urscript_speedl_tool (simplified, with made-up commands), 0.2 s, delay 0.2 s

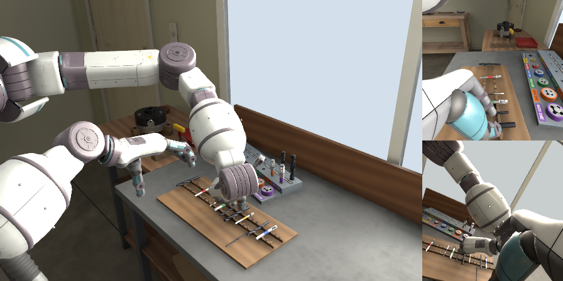R -145 507 858, 27 92 29, 83 -37 42, 119, tips 21 -14 152, 30 130 154, 6 130 154. L 41 729 1030, 35 87 35, 77 -5 -63, 4, tips 21 -40 153, 24 -76 155, 9 -54 93. Base. Camera 790, -2 44 90, 100 5 0

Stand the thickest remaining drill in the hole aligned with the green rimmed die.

right: speedl(in_tool([0.000, 0.000, 0.000, 0.00, 0.00, 0.00]), a=5)
right: rq_move(0)
right: set_thumb([0.000, 0.000, 0.000])
right: set_index([0.000, 0.000, 0.000])
right: set_middle([0.000, 0.000, 0.000])
left: speedl(in_tool([-0.029, -0.004, 0.052, -0.01, 0.00, 0.02]), a=5)
left: rq_move(245)
left: set_thumb([0.000, 0.000, 0.000])
left: set_index([0.000, 0.000, 0.000])
left: set_middle([0.000, 0.000, 0.000])
set_base([0.000, 0.000, 0.00])
